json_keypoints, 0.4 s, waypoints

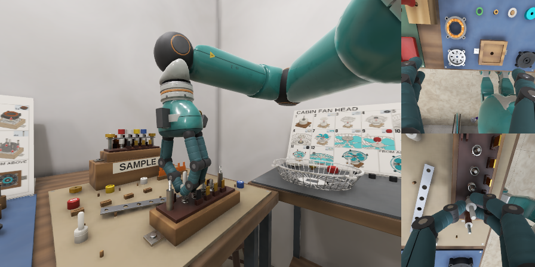R 368 -236 62, -8 -2 -100, -98 -18 8, 5, tips 0 -11 145, 12 11 147, -12 12 146. L 424 285 272, 0 0 -100, 0 -100 0, 126, tips 0 75 145, 12 -74 147, -12 -74 147. Base. Head -46 1. Camera 159 -65 159, 70 -72 -2, -72 -70 0
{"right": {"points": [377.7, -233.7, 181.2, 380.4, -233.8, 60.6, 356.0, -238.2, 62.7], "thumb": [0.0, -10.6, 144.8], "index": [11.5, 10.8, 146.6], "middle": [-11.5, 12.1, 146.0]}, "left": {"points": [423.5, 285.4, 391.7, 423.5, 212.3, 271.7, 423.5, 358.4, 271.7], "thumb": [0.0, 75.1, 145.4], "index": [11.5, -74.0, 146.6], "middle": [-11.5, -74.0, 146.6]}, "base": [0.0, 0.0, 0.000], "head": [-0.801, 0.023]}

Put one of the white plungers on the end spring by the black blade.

{"right": {"points": [377.7, -233.7, 181.5, 380.4, -233.9, 60.9, 356.3, -238.2, 62.8], "thumb": [0.0, -11.6, 144.9], "index": [11.5, 11.4, 146.6], "middle": [-11.5, 12.6, 146.0]}, "base": [0.0, -0.2, 0.000], "head": [-0.799, 0.025]}
